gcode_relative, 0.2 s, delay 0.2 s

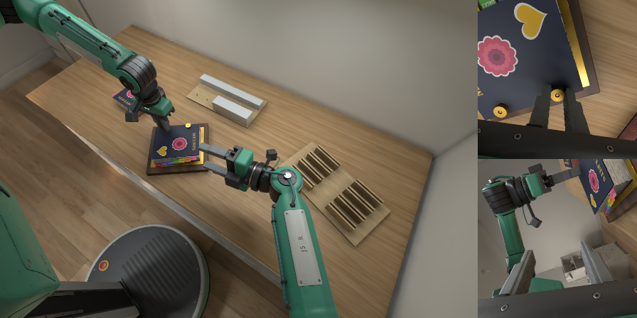R 476 -73 170, -32 94 -9, -12 -14 -98, 60. L 484 176 68, -1 -2 -100, -33 94 -1, 17. Base. Camera 344 -337 659, 33 36 -87, 70 -71 -3

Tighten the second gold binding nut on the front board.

T2 G91 G1 X0.0 Y0.0 Z0.0 A0.1 B0.1 C-3.1 S12.4
